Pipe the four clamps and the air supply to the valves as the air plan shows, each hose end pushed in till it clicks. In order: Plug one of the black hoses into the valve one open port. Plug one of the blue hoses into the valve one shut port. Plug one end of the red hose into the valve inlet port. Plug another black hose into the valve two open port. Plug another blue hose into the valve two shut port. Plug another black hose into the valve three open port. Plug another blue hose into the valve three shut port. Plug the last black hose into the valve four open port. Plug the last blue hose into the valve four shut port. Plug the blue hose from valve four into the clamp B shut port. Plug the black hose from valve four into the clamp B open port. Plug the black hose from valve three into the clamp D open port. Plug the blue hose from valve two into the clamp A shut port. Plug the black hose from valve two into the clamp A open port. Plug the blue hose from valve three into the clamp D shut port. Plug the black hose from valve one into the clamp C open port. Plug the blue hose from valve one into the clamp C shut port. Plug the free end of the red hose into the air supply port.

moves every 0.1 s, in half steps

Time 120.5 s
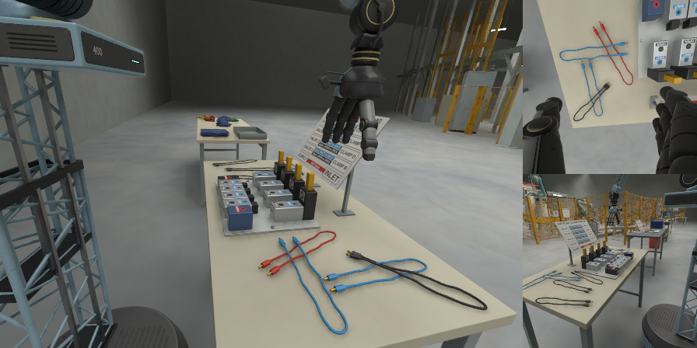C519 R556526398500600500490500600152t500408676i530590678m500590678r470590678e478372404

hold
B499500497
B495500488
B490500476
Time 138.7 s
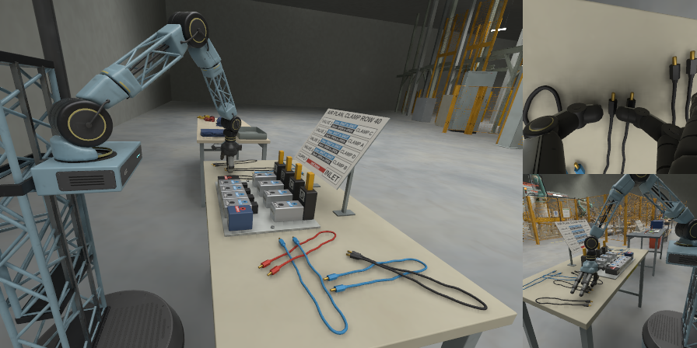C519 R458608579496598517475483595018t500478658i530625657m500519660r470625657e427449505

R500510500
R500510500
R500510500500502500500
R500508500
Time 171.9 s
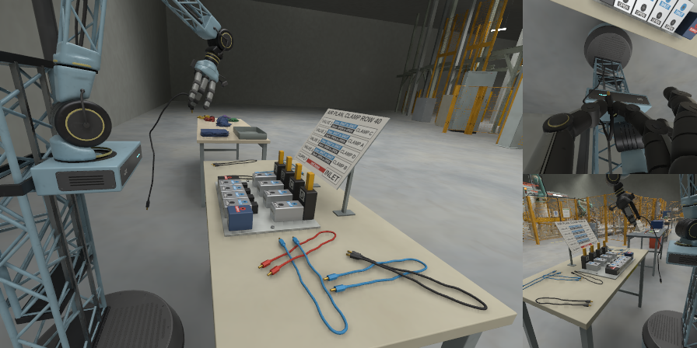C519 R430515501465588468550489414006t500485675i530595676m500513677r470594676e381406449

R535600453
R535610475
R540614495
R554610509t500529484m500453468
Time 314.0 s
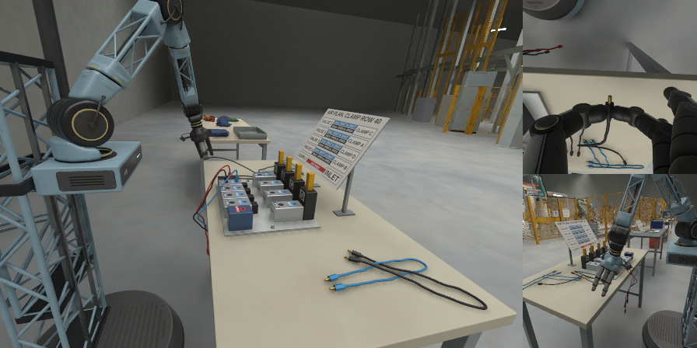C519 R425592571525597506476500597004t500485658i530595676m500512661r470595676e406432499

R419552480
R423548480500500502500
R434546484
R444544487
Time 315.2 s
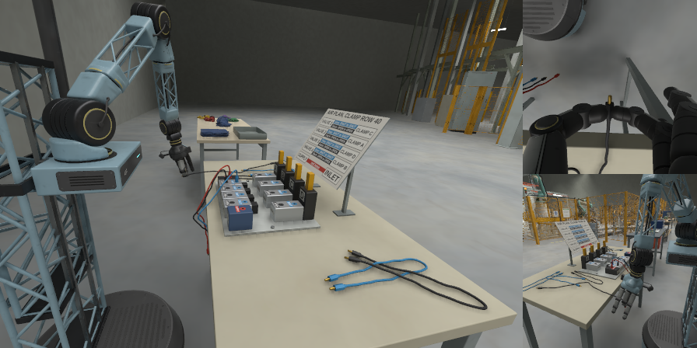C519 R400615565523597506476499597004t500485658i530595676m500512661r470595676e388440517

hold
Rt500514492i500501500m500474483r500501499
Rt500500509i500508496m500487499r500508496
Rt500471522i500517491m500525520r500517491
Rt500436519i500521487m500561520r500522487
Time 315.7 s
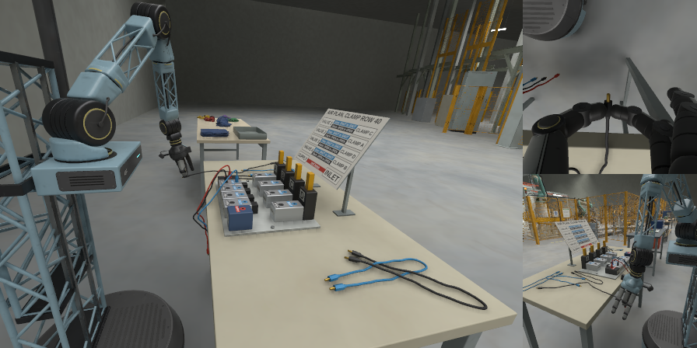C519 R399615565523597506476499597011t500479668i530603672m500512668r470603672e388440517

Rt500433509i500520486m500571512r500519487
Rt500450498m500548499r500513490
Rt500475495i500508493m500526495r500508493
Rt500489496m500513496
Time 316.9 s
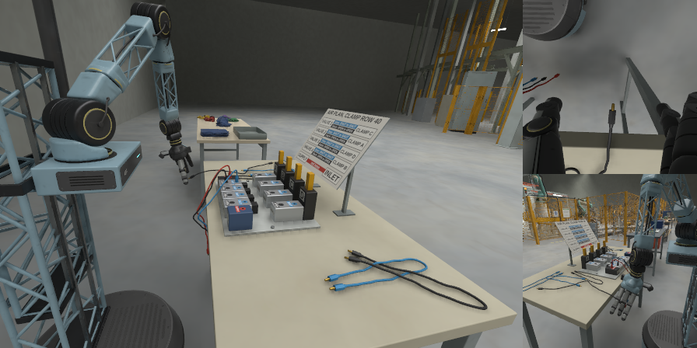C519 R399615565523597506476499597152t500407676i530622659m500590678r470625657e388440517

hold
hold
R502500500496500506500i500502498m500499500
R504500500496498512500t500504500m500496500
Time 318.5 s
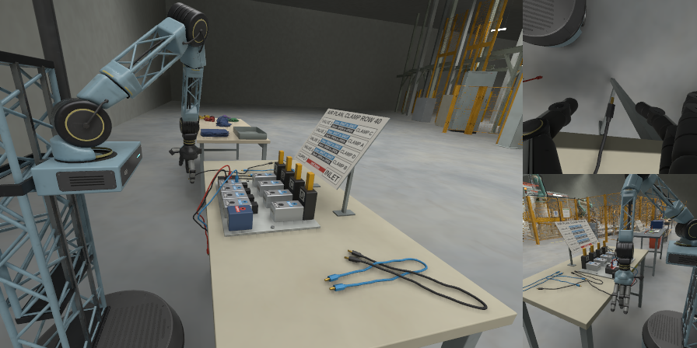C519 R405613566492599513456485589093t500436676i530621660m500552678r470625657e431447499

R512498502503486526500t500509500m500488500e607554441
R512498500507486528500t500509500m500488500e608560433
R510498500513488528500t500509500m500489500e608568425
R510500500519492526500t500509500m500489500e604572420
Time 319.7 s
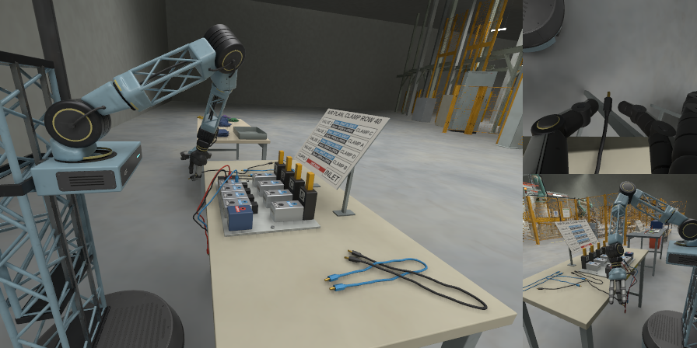C519 R408613567463589528454456577032t500469676i530621660m500524678r470625657e465468475

R504504504t500502500i500503497m500501500r500501500
Rt500503501m500506502
R502502502t500502501i500505496m500509503r500501499
hold
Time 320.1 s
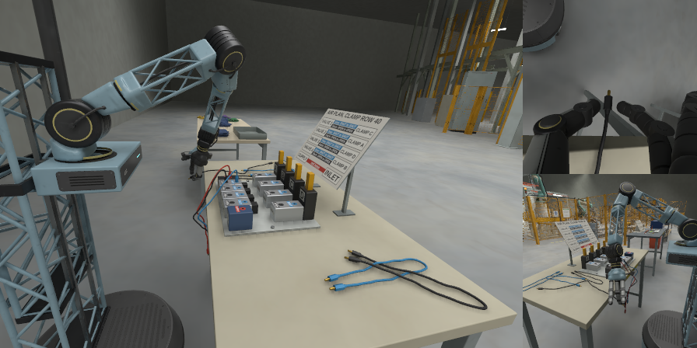C519 R409614568463589528454456577026t500473676i530621660m500522678r470624658e465469475

Rr500501499
Ri500501499
hold
hold
R502502500500504508500
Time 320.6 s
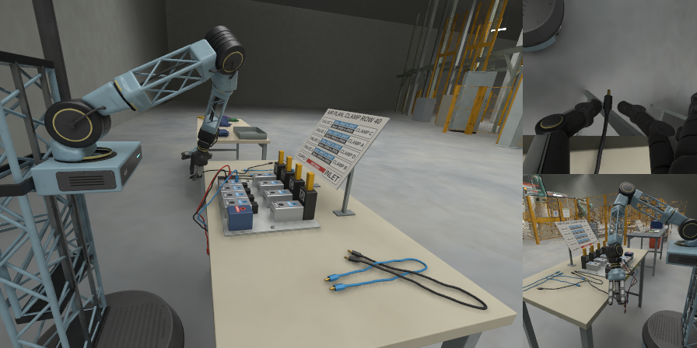C519 R409614568463589528454456577025t500474676i530625657m500523678r470623658e465469475

R506506500500508516500
R510508500500510520500
R508506500502508518500
R502504500502506512500
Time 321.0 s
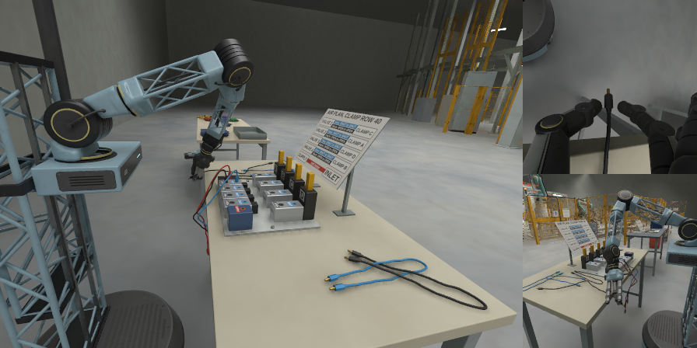C519 R410615568455584531465451580025t500475676i530625657m500523678r470623658e474481467

hold
R500500500
hold
hold
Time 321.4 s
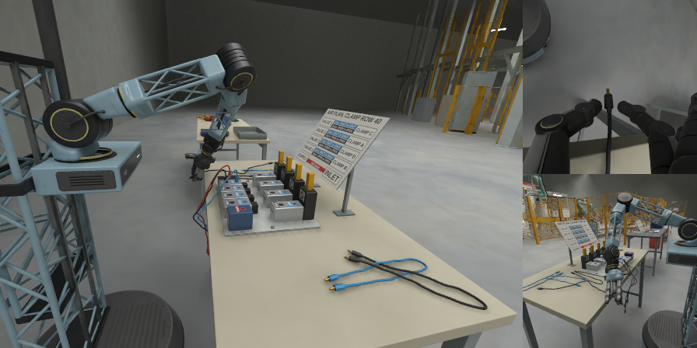C519 R410616568453582532467450580025t500475676i530625657m500523678r470623658e476483465

hold
R500502500496496506500t500503500m500496500
R502502500494492512500t500504500m500495500
R502500500496494510500t500504500m500495500
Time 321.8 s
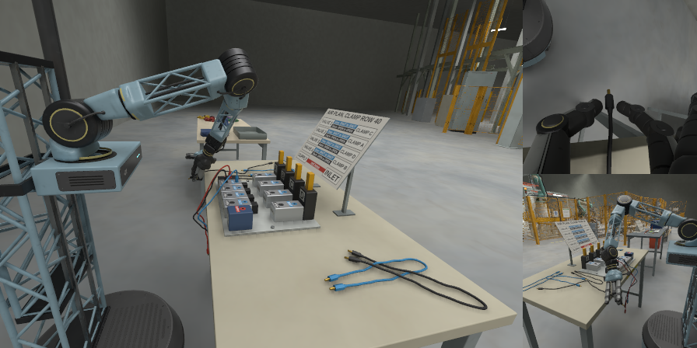C519 R410616568449581529466450580021t500477675i530625657m500520678r470623658e478488463

R500500500498498504500t500504500m500495500
Rt500504500m500495500
Rt500504501m500495500
Rt500504501m500494500
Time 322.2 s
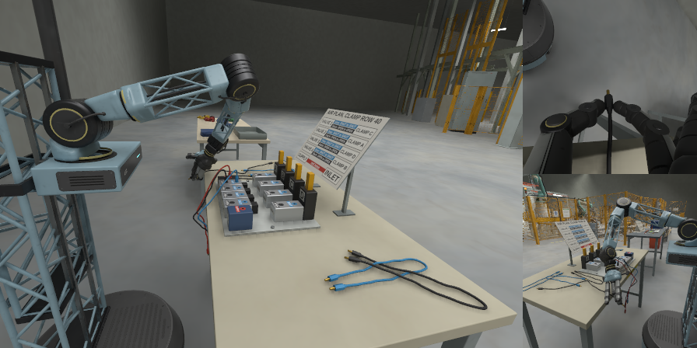C519 R410616568447580528467450580011t500481676i530625657m500515679r470623658e479490463

Rt500505498i500499501m500491496r500501499
Rt500517492i500496504m500473486r500498501
Rt500528485i500493506m500458473r500495504
Rt500530483i500491507m500455469r500492506
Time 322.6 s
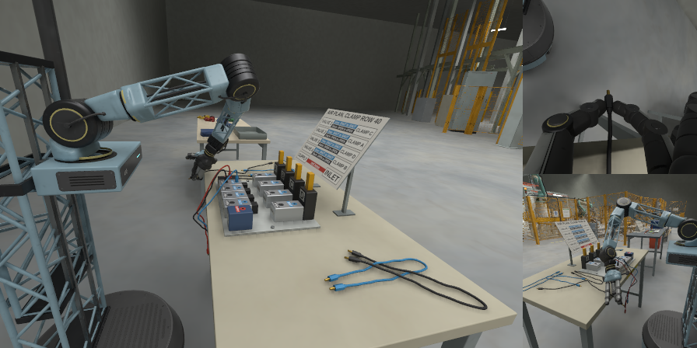C519 R410616568447580528467450580006t500483675i530621661m500513678r470618663e479490463

Rt500531483i500491507m500454469r500494505
R500498498i500494504r500496503
R498494498t500530484i500497502r500498501
R496484498
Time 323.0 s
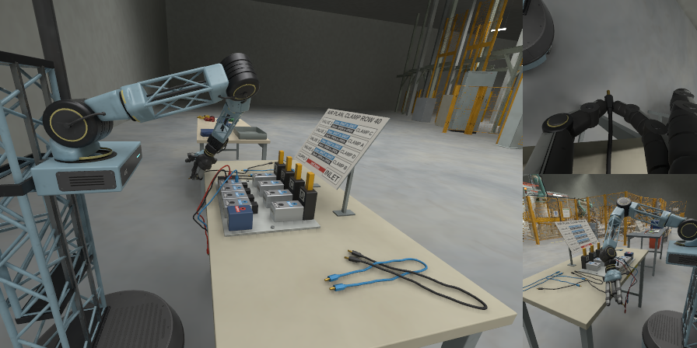C519 R410615568447580528467450580006t500484675i530606671m500513677r470609669e479490462

R494468498498500498500r500498501
R492452498498500494500r500495503
R492440500496502484500e464418507
R494432500495504474500i500502498r500495503e446396511
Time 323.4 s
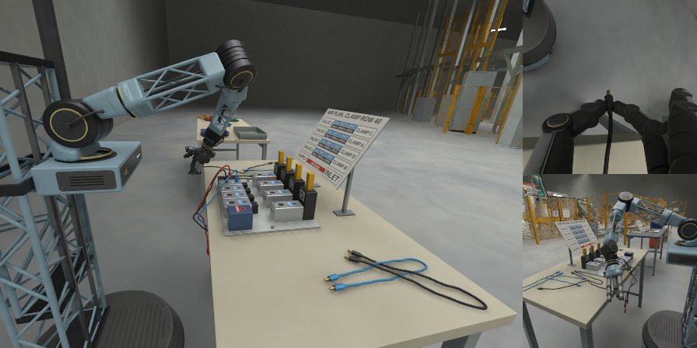C519 R409606567452584527465454581006t500484675i530605672m500513677r470605672e474478463

R498428500495506470500e434386514
R502426500493504470500e434398510
R508424504491504472500e438412503
R514422506491504472500e430412506
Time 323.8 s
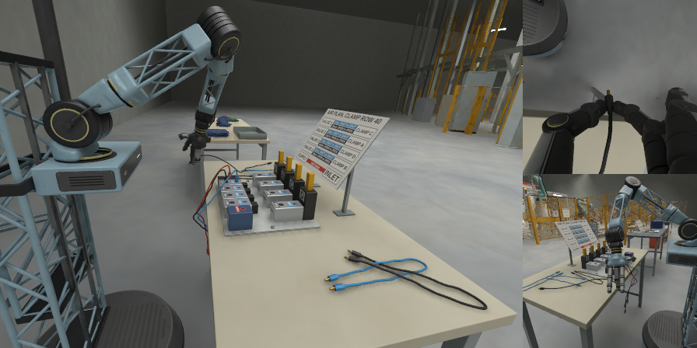C519 R410591568472593524459466585006t500484675i530602674m500513677r470602673e461456464

R522408507489502468500e416404506
R532390511483500466500
R542378515481500466500
R550376515479500470500
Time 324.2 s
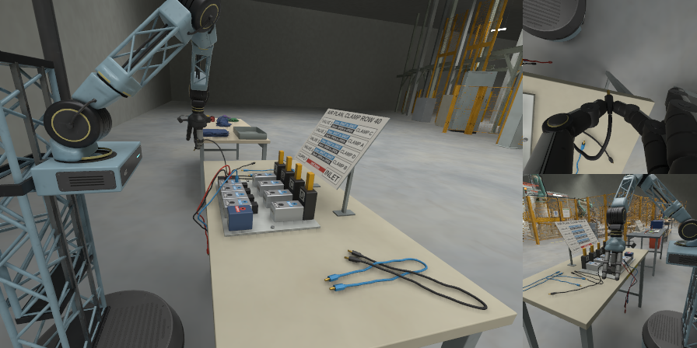C519 R417568569495599515454485588006t500484675i530601674m500513677r470602673e443437465

R554376517479498476500e446458505
R556376517480498480500e460472507
R554376515482502484500e466478507
R548378513484506488500e468482509
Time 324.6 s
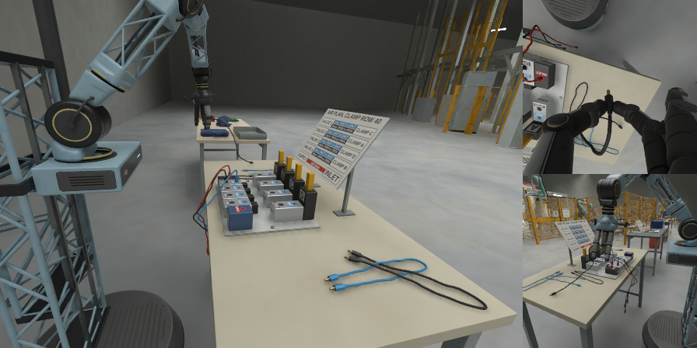C519 R429541572510599501453503588006t500484675i530601674m500513677r470602673e433429464

R540384505484516490500e466482513
R528394497486530492500e464482515
R508402490486548492500e456480519
R494412480486564490500e450478521
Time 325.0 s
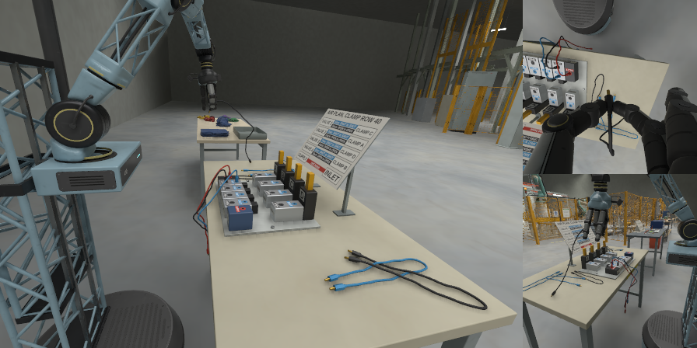C519 R435518572514598489474515596006t500484675i530601674m500513677r470602673e425425466

R481420474488578486500e446478521
R473428467488586484500
R469440457486590482500
R471452449485590478500
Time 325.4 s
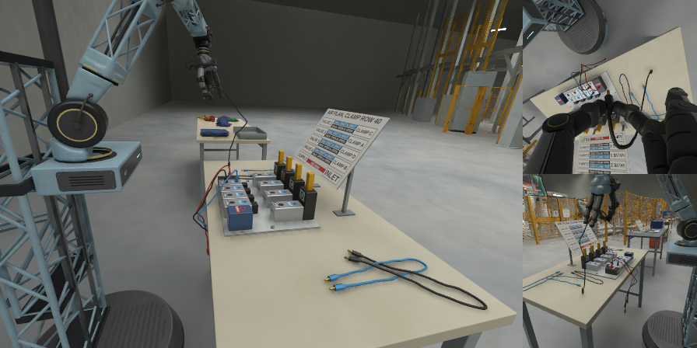C519 R429502564513595472536522591006t500484675i530601674m500513678r470602673e413420469

R479466438485590474500
R482478428485590472500e464482491
R486492422485588470500e470484485
R492502416483586468500
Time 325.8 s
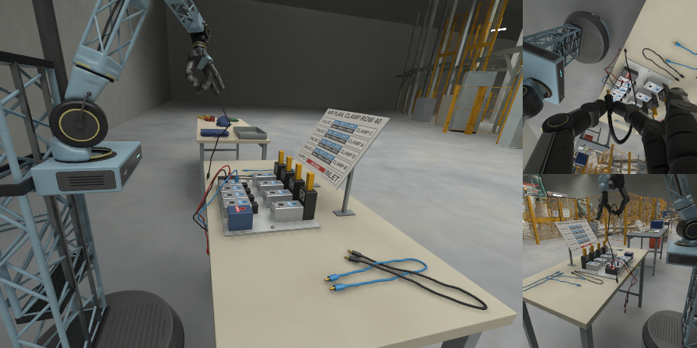C519 R425496551509590458583516553006t500484675i530601674m500513678r470602673e403415467

R492506412481586468500
R494508410481584466500
R500514406481576468500
R506518402483566474500
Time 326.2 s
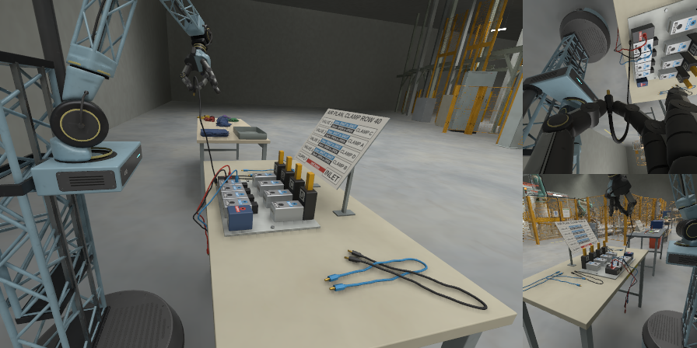C519 R423498530499582443599492487006t500484675i530601674m500513678r470602673e395411461

R514526396488552484500
R521532389492542494500
R529538383498532504500
R535544379506522512500
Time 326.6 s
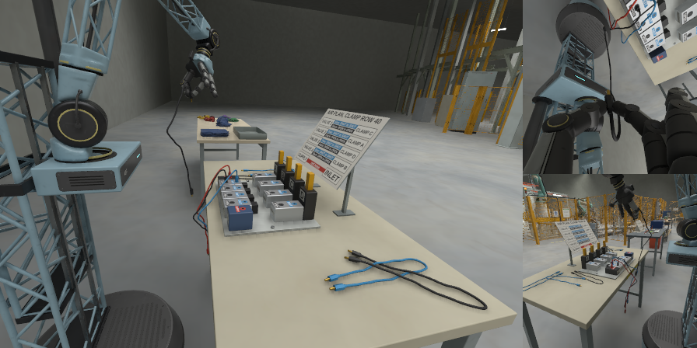C519 R427504506484579441589485456006t500484675i530601674m500513678r470602673e388407451

R537550381506512512500
R535558391
R534572413
R532584435
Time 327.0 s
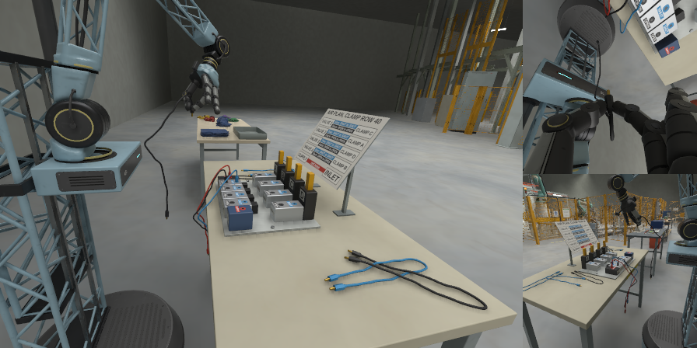C519 R434517483476580445586492450006t500484675i530601674m500513678r470602673e385406445

R535600459
R536612481e580520520
R544614501e601530528
R558610513
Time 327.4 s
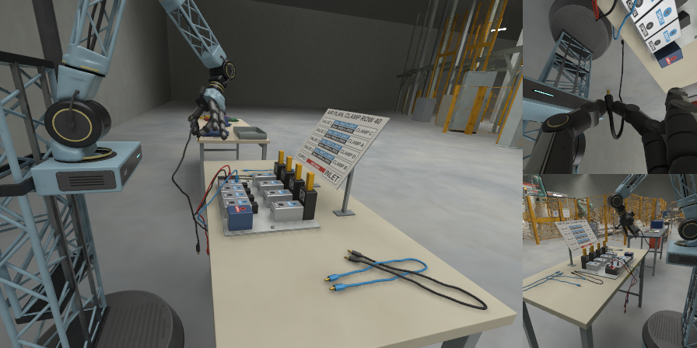C519 R441537477476580444587491451006t500484675i530601674m500513678r470602673e402411449

R572600520
R583590524
R583580524
R577572522
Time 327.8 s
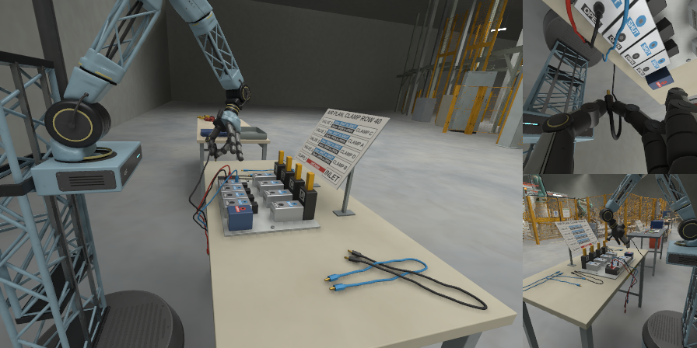C519 R459560482476579444586491451006t500484675i530601674m500513678r470602673e425422458

R560564519
R540560513e554542517
R522558507
R510554504
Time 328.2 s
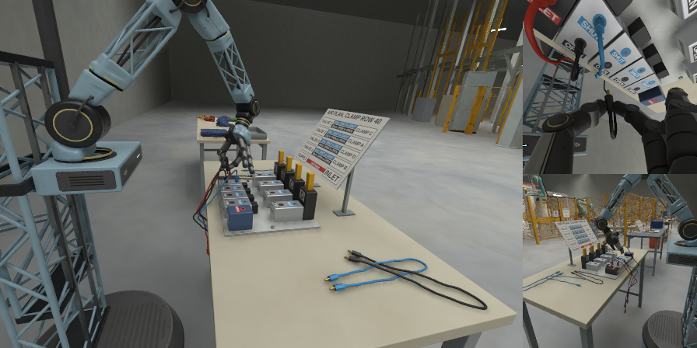C519 R469573484476580444587491451006t500484675i530601674m500513678r470602673e437432462

R502546504
R498536502
R500526500
R500518500
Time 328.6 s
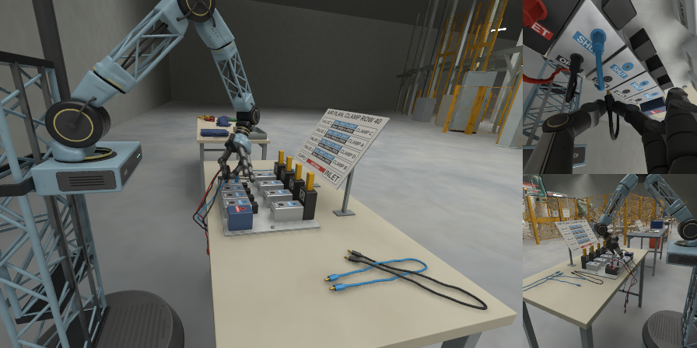C519 R469581485477580444587491451006t500484675i530601674m500513678r470602673e442436465

R500510502
hold
hold
hold
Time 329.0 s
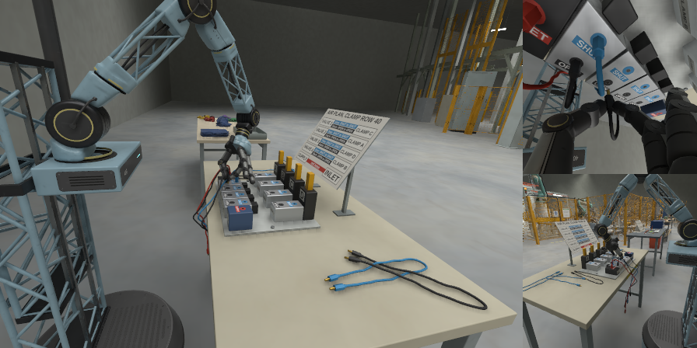C519 R469583485477580445587491451006t500484675i530601674m500513678r470602673e442437466

hold
hold
hold
hold
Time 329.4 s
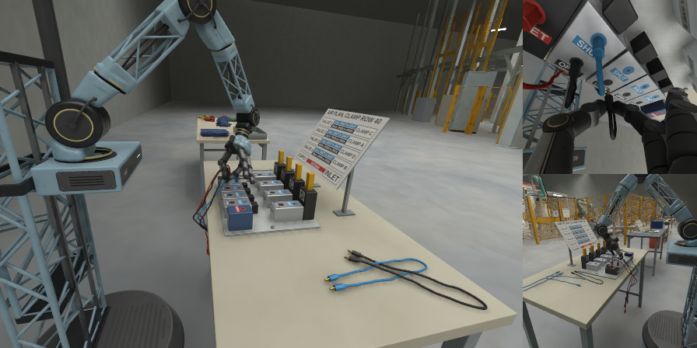C519 R469583485477580445587491451006t500484675i530601674m500513678r470602673e442437466

hold
hold
hold
hold
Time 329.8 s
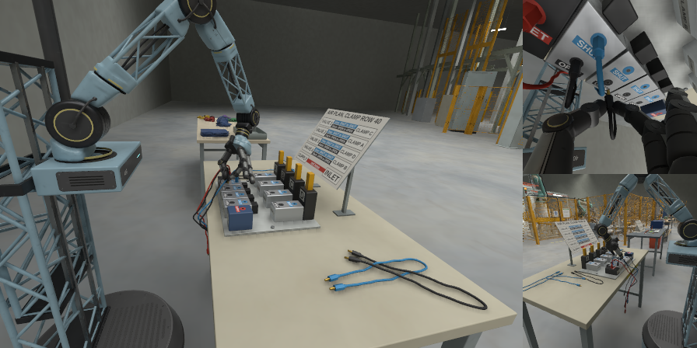C519 R469583485477580445587491451006t500484675i530601674m500513678r470602673e442437466

hold
hold
hold
hold
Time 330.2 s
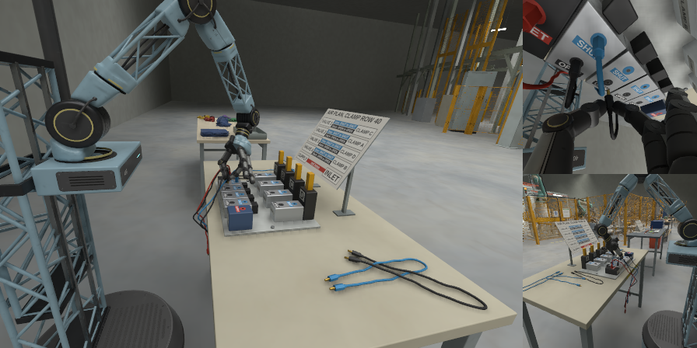C519 R469583485477580445587491451006t500484675i530601674m500513678r470602673e442437466

hold
hold
hold
hold
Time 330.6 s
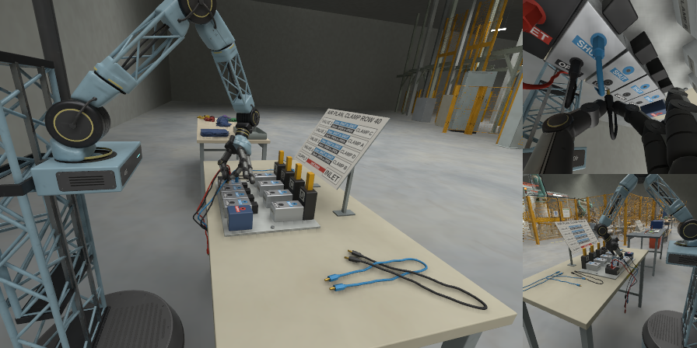C519 R469583485477580445587491451006t500484675i530601674m500513678r470602673e442437466

hold
hold
hold
hold
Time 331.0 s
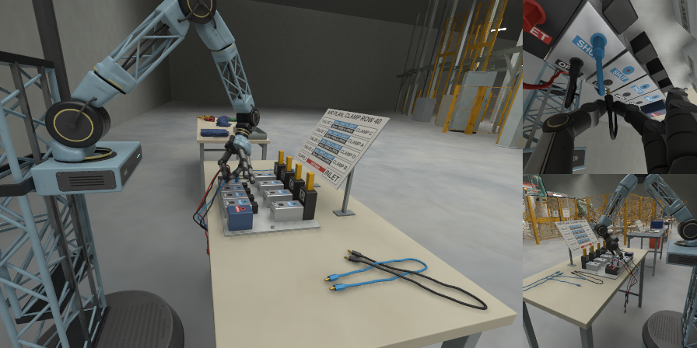C519 R469583485477580445587491451006t500484675i530601674m500513678r470602673e442437466

hold
hold
hold
hold
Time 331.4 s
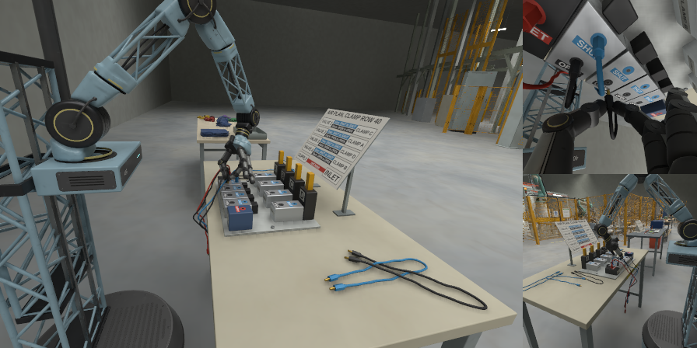C519 R469583485477580445587491451006t500484675i530601674m500513678r470602673e442437466

hold
hold
hold
hold
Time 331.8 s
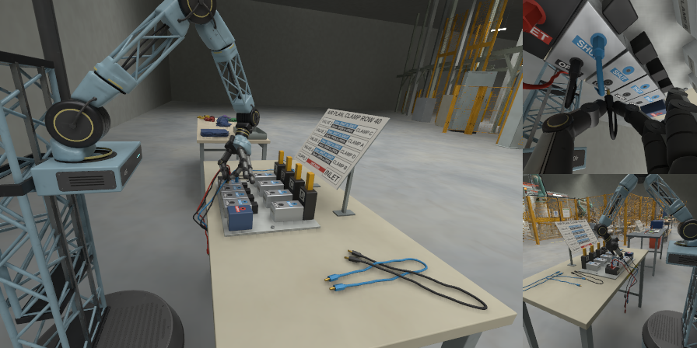C519 R469583485477580445587491451006t500484675i530601674m500513678r470602673e442437466

hold
hold
hold
hold
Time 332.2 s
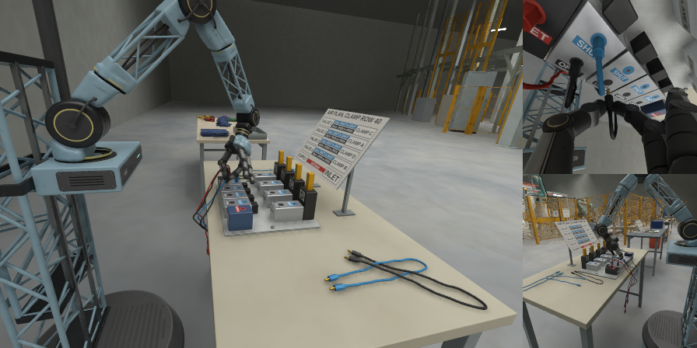C519 R469583485477580445587491451006t500484675i530601674m500513678r470602673e442437466

hold
hold
hold
hold
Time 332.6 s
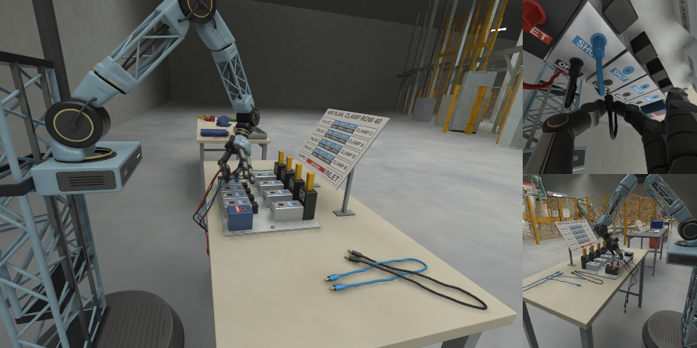C519 R469583485477580445587491451006t500484675i530601674m500513678r470602673e442437466

hold
hold
hold
hold
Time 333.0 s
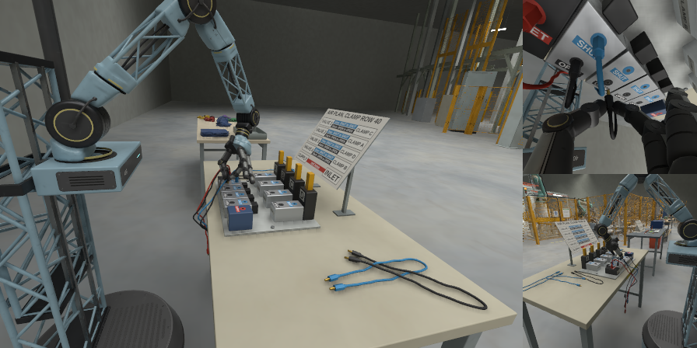C519 R469583485477580445587491451006t500484675i530601674m500513678r470602673e442437466

hold
hold
hold
hold
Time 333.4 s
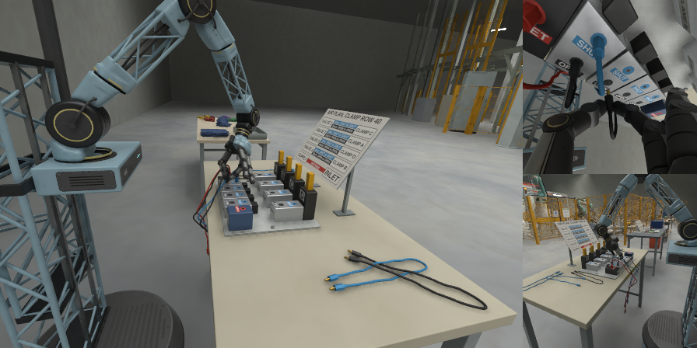C519 R469583485477580445587491451006t500484675i530601674m500513678r470602673e442437466

hold
hold
hold
hold
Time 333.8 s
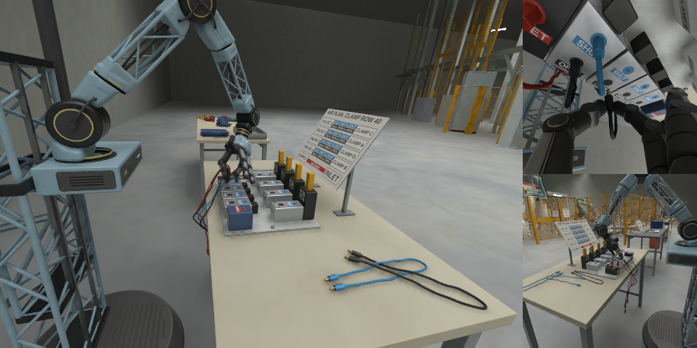C519 R469583485477580445587491451006t500484675i530601674m500513678r470602673e442437466

hold
hold
hold
hold
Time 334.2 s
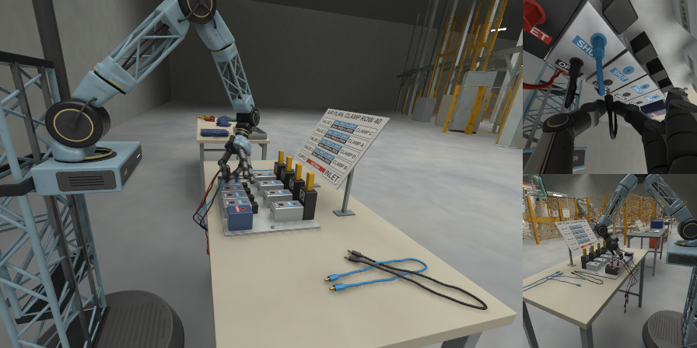C519 R469583485477580445587491451006t500484675i530601674m500513678r470602673e442437466

hold
hold
hold
hold
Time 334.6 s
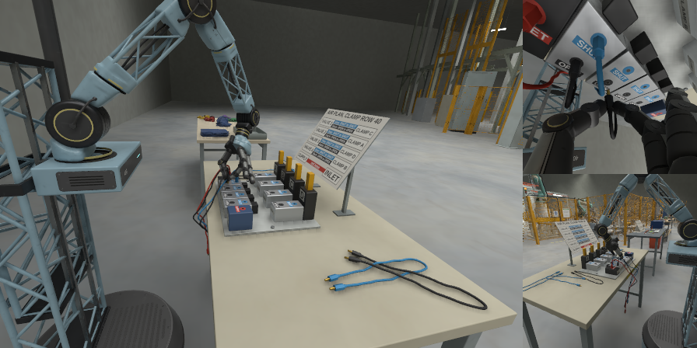C519 R469583485477580445587491451006t500484675i530601674m500513678r470602673e442437466

hold
hold
hold
hold
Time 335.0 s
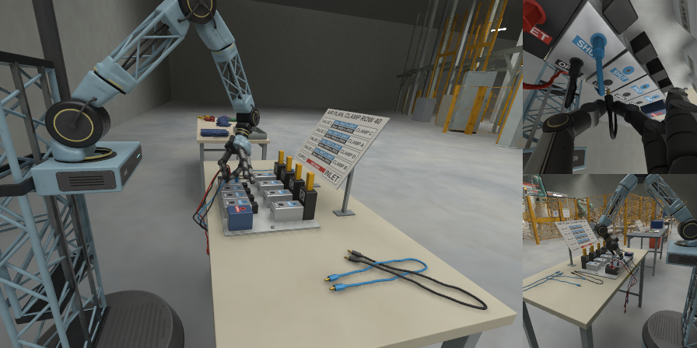C519 R469583485477580445587491451006t500484675i530601674m500513678r470602673e442437466

hold
hold
hold
hold
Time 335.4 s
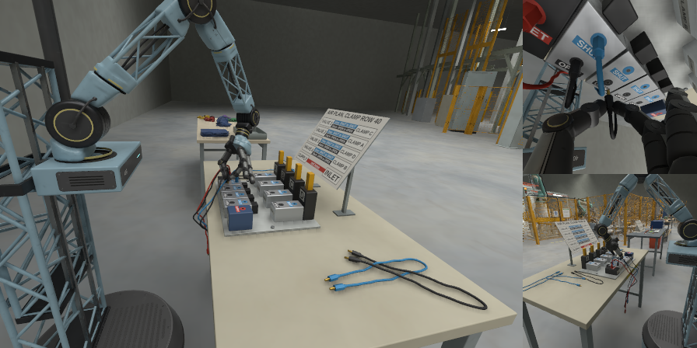C519 R469583485477580445587491451006t500484675i530601674m500513678r470602673e442437466

hold
hold
hold
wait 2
R502506504498500500500
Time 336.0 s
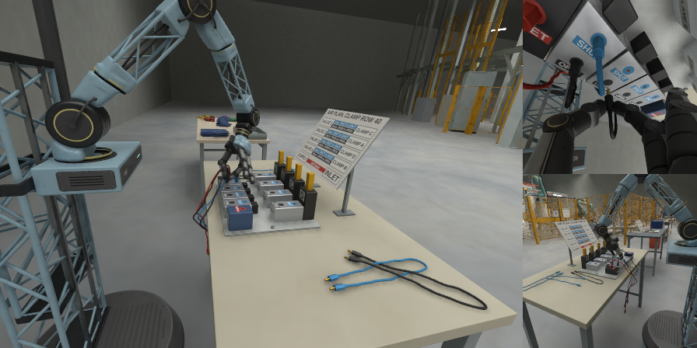C519 R469583485477580445587491451006t500484675i530601674m500513678r470602673e442437466

R502514508494500500500
R504518510492500502500
R502516508492500502500
R500512500
